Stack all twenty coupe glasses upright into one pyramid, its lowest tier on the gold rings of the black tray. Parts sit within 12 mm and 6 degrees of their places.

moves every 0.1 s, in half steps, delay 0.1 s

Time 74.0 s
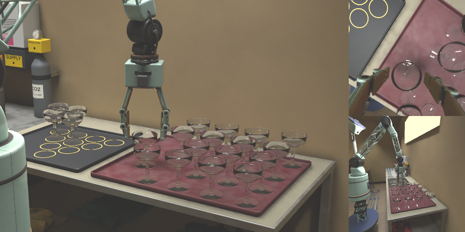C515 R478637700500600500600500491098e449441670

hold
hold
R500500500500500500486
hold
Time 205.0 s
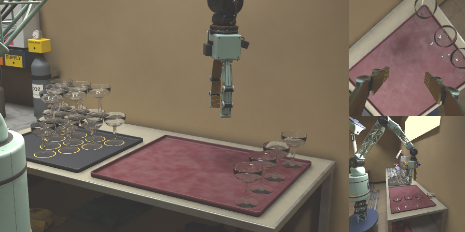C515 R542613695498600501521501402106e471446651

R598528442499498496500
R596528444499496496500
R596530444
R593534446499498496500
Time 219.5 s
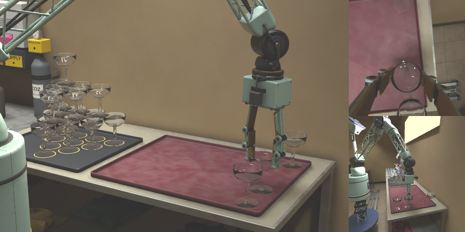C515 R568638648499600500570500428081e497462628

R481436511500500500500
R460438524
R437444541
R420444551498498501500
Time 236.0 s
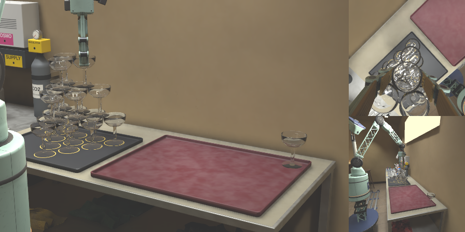C515 R421584759500600500514500401081e397423672

hold
hold
hold
hold
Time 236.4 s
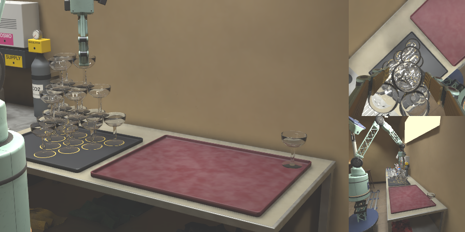C515 R421584759500600500514500401106e397423672

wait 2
R500476500
R502452499
R518440493
R538454489
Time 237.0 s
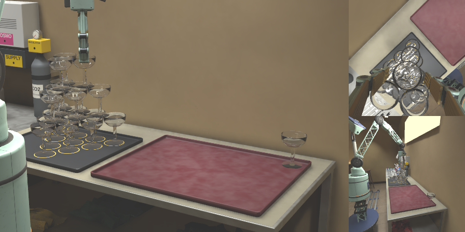C515 R421579759500600500514500401106e396422670

R568474478500498500500
R592488469
R608502463
R611510463
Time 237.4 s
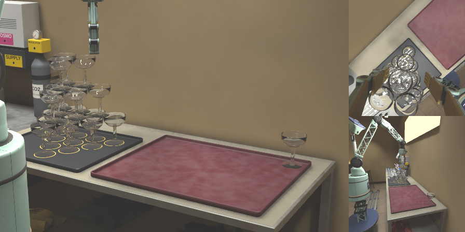C515 R434572755500600501515501401106e401419664

R609516464499498498500
R609520464
R609524464
R609526464499498496500
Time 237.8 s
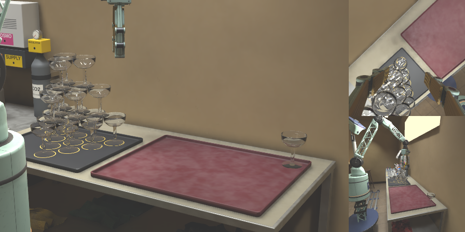C515 R456575748498600501516501401106e412421663

R609526464
R609530464499498496500
R608530463
R606530464499498496500
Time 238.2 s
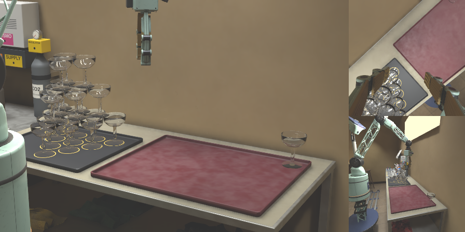C515 R479580741498600500517501402106e425425663

R606530464499498496500
R606532464499498496500
R608534466499498496500
R606534464499498496500
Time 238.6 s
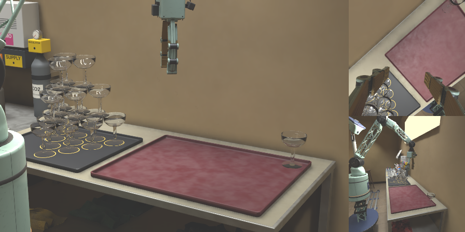C515 R500586734498600500519501402106e438431663

R608536466
R606536464499498496500
R608536466
R606536464500498494500
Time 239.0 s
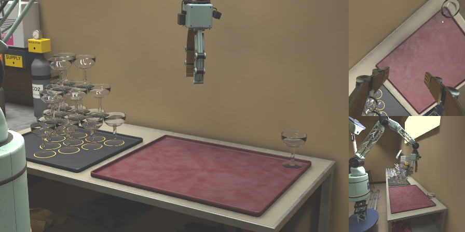C515 R522593727498600500520500402106e453439663

R605538465502498496500
R605540465
R606540467499498496500
R605540465
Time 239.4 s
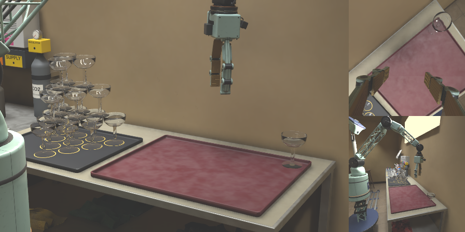C515 R544601720498600500521501402106e467449662

R603540467500498494500
R605542465
R606542467500498494500
R605544468499498496500
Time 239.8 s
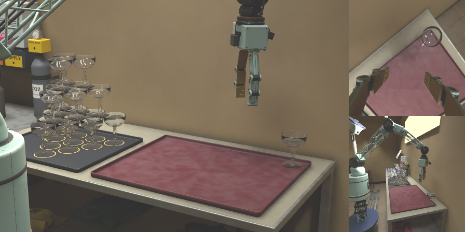C515 R565608713498600500523501403106e482461660

R603548467500498497500
R603548467
R599550468500498494500
R589550471
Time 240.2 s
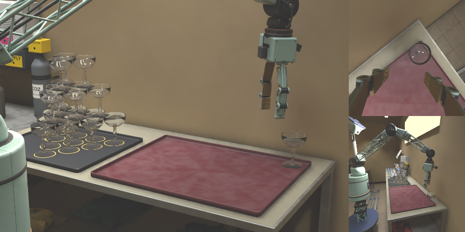C515 R587617706497600500524501403106e497477657

R568546478
R545538488
R522522495
hold
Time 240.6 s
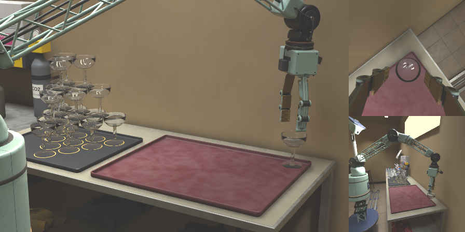C515 R601626701498600500524500403106e506491656

hold
hold
R500512503500508500500
R500522500500516500500
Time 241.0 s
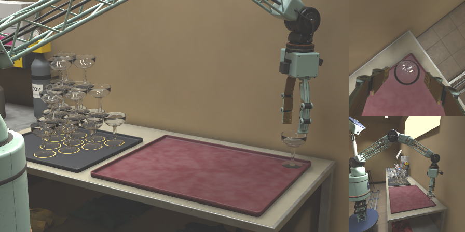C515 R602627701500600500524500403106e506491656

R500538500500514500500
R500546500500508500483
R501542502
R500532500
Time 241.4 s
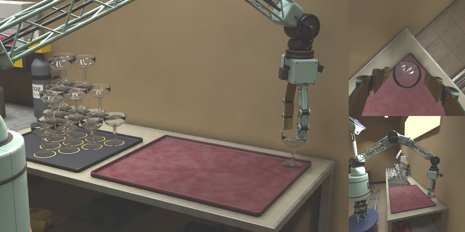C515 R602634701500600500516500401105e508495656

R499512498
R500504500
hold
R500500500502500499485
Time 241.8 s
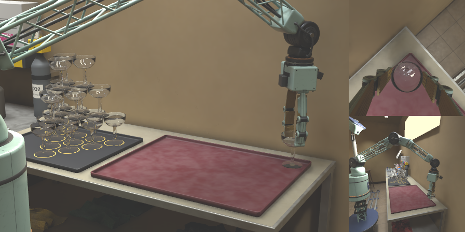C515 R602638701499600500516500401089e509497657

hold
hold
hold
R500496500
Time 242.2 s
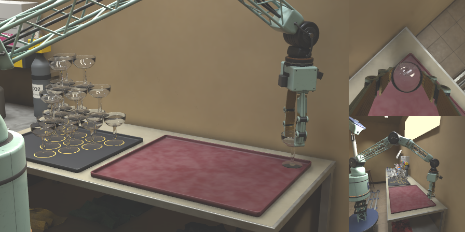C515 R602638701500600501516501401082e509496656

R500476500
R497452503
R480434507
R459432514
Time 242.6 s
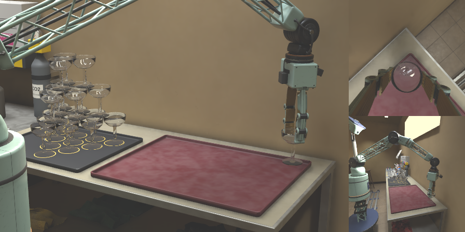C515 R602634701500600501516501401082e507493656

R433432520
R416432525
R408436528497500503500
R406440528
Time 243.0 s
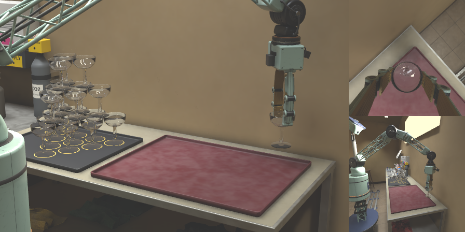C515 R590620705502600501516501401082e497477657

R406442528
R404444530
R403446531
R403448531
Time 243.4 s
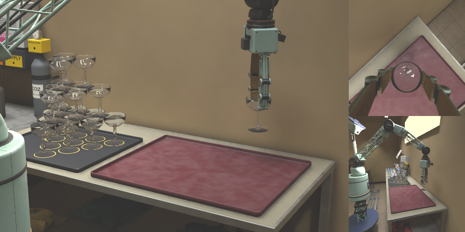C515 R570608710502600500516500401082e483461658

R404448530
R403448531
R403450531
R403450531
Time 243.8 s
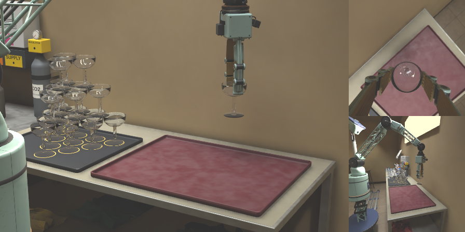C515 R550597716502600500516500401082e468448659

R401450532
R401450532
R401454532
R398454532500502506500
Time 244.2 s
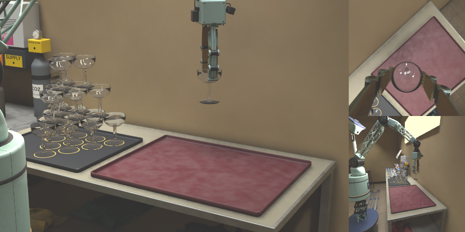C515 R530587723502600500516500401082e453437659

R401452532
R401452532
R398454532
R400456533
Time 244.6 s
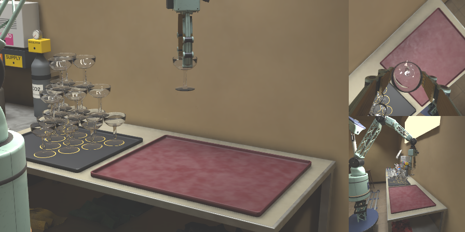C515 R509578729501600500515500401082e438429658

R400456533
R401456532
R398458532
R398458532500500503500
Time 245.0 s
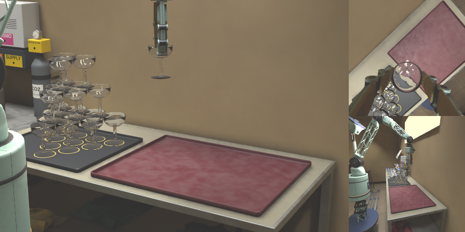C515 R488569735501600500515500401082e424422656

R398458535
R398458535
R398460535
R397462533
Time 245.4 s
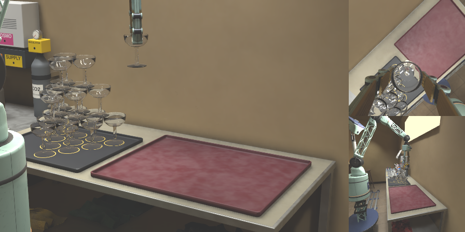C515 R467560741502600500515500401082e412417654

R397462533
R395464535
R395466537
R395468537
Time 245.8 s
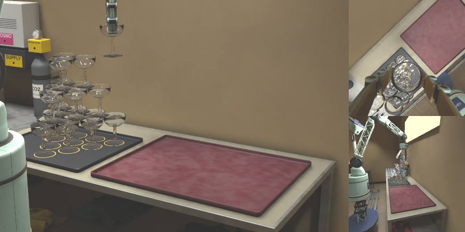C515 R446553748502600500514500401082e401414652

R395472535
R394476536
R397484533
R405494531
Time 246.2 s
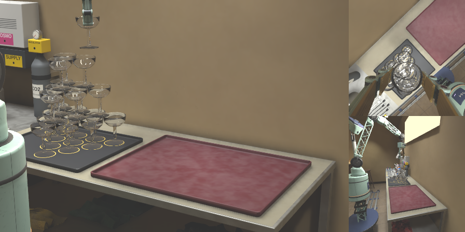C515 R424547754502600500515500401082e392413652

R431510525
R459522517
R482518510
R495506504
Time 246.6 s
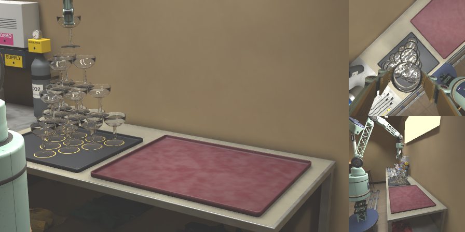C515 R409548759502600500515499401082e387413654

hold
hold
R500516500
R500530500
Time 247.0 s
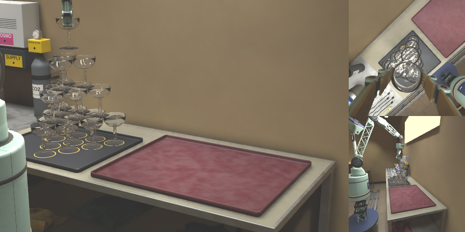C515 R408549759500600500515500401082e387413655

R501536502
R500528500
R500518500
R500510500500500500524
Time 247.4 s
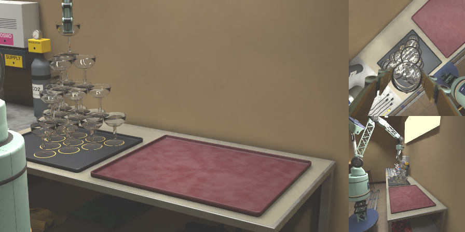C515 R408555759500600500515500401082e388415658

R500504500
hold
hold
hold
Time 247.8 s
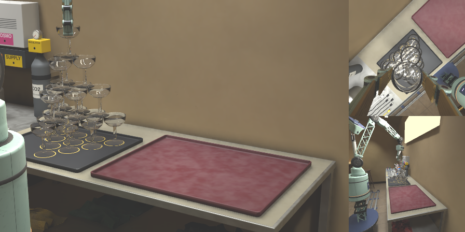C515 R408557759500600500515500401091e388415658

hold
hold
hold
R500478500
R499454498500500500540
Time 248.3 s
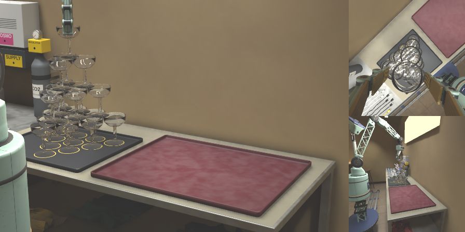C515 R408557759500600500515500401106e388415658

R499428493500500500540
R497418484500500500540
R493420461500500500540
R486426438500500500540
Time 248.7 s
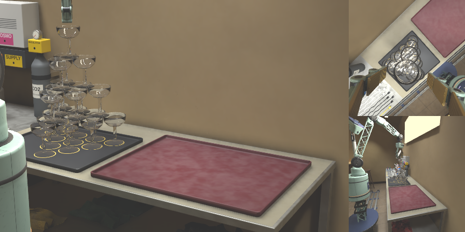C515 R408544758500600500515500401128e386412652

R483442422500500500534
R482458421
R485474434
R491484452
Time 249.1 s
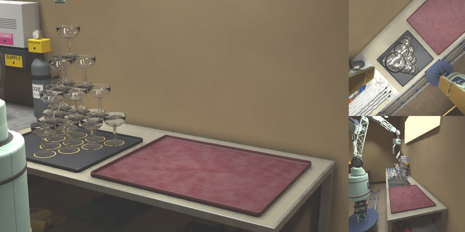C515 R405531744500600502515502401176e383406633

R496494477
hold
R500502500
hold
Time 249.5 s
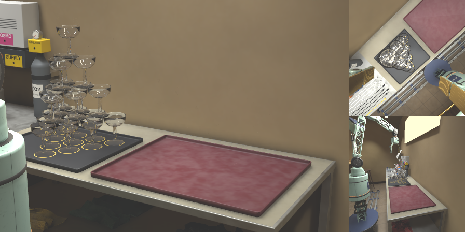C515 R404529737500600501515501401176e381405627

hold
hold
hold
hold
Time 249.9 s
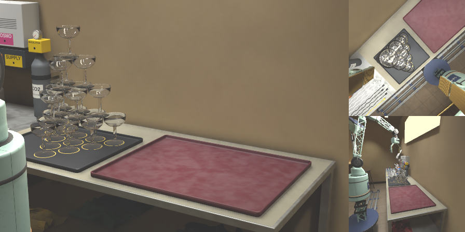C515 R404529737500600500515500401176e381405628

hold
hold
hold
hold
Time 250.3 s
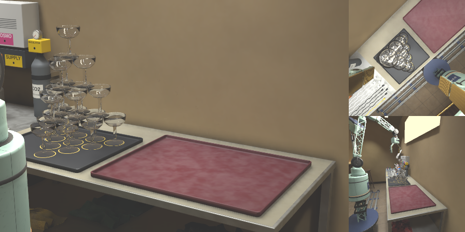C515 R404529737500600500515500401176e382405628

hold
hold
hold
hold
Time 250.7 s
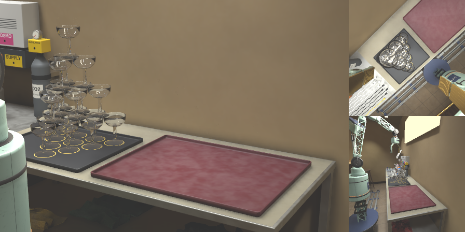C515 R404529737500600500515500401176e382405628

done
